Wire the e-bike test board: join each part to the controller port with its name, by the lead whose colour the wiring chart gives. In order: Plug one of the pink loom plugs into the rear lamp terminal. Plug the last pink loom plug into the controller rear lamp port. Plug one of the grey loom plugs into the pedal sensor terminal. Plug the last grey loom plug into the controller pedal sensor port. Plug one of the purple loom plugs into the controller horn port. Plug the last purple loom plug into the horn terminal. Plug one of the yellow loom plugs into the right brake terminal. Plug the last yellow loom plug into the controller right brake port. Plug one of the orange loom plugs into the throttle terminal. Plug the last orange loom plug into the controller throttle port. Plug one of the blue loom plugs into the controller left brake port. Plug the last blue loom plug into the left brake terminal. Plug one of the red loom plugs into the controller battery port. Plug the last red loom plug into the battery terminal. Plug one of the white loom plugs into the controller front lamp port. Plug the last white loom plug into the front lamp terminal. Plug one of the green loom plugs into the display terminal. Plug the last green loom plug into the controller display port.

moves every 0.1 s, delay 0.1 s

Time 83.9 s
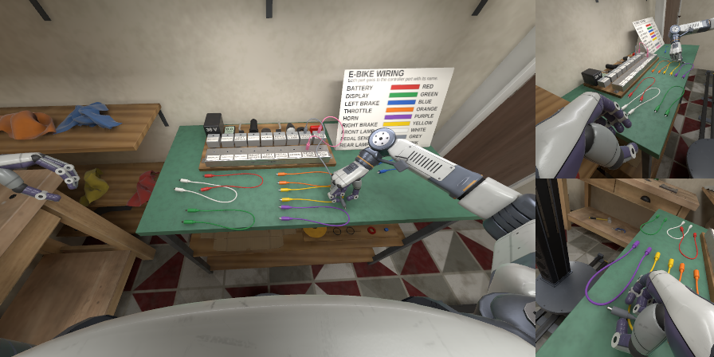C552 R564634330506593465402500482013t517528607i517567608m506543574r490540566l478540560e624580285 L377589311550584478440515422024t515472624i521434625m504434625r488433622l473431609e360550227

hold
hold
hold
R500500500t501505500i501495500
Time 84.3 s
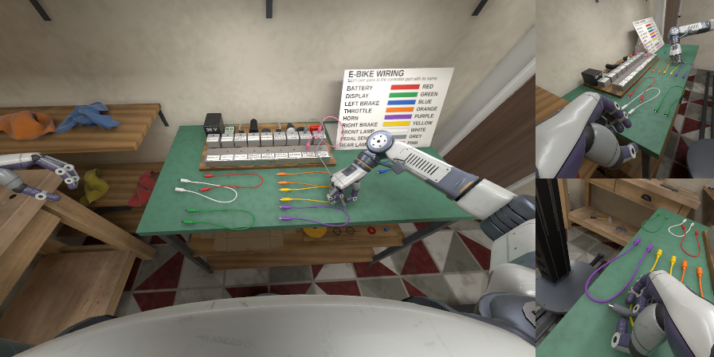C552 R564636330506593465402500482013t517528607i517567608m506543574r490540566l478540560e624580285 L377589311550584478440515422024t515472624i521434625m504434625r488433622l473431609e360550227

hold
Rt500504500i500495500
Ri500495500
Ri501495500
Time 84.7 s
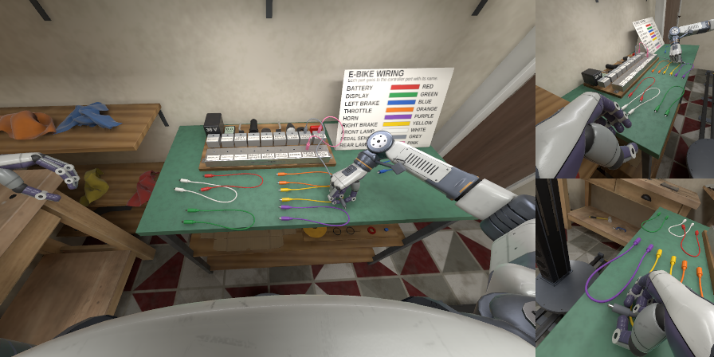C552 R564636330506593465402500482005t518533607i518561608m506543574r490540566l478540560e624580285 L377589311550584478440515422024t515472624i521434625m504434625r488433622l473431609e360550227

Rt500502500i501494500
Rt500503500i500494500
Rt500502498i500496497
Rt501510494i502490493m500500498r500500498l501500498
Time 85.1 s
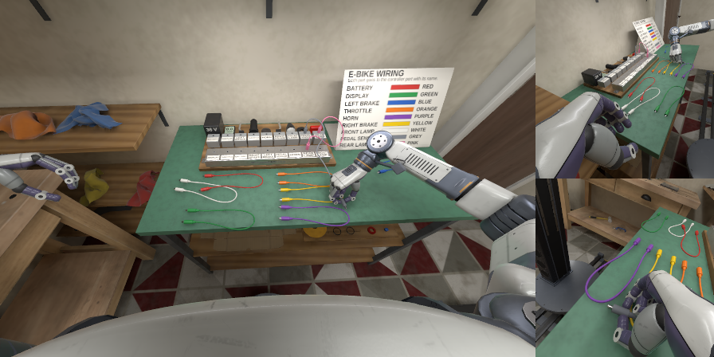C552 R564636330506593465402500482002t517533607i518557609m506543574r490540566l478540560e624580285 L377589311550584478440515422024t515472624i521434625m504434625r488433622l473431609e360550227

Rt503517489i504484488m500500497r500500497
Rt503518489i504484488m500500497r500500497l501500497
Rt503519490i504482489m500500497r500500497
Rm500500497r500500497l501500498
